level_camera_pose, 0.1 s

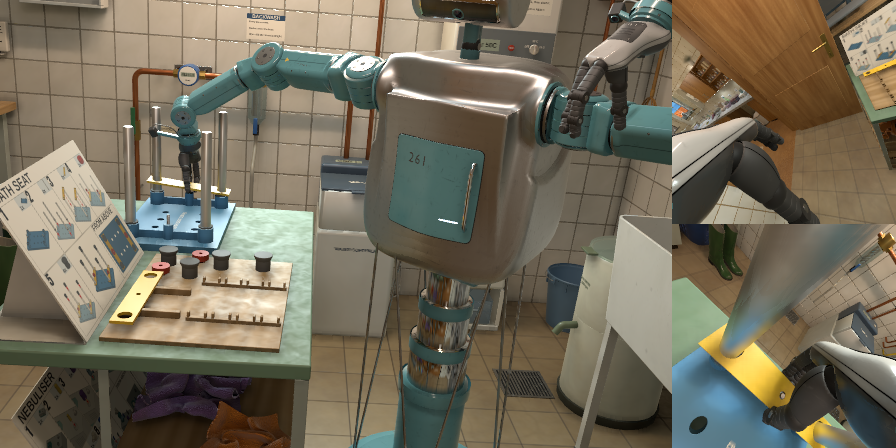R -371 541 1786, 9 94 -32, 4 31 95, 28, tips 14 19 125, 21 59 122, 4 65 125. L 361 137 883, -1 100 0, 81 1 58, 96, tips 15 12 123, 21 -106 124, 4 -106 125. Base. Camera 610, 2 33 94, 100 -8 0
R407635696509594468504531595028t500500500i500500500m500500500 L590534471499600500581501558096t500500500i500500500m500500500 B500500500

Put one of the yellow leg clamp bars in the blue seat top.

R407636696510594467503533594030i500501500m500502500 L590534471500600500581501558096
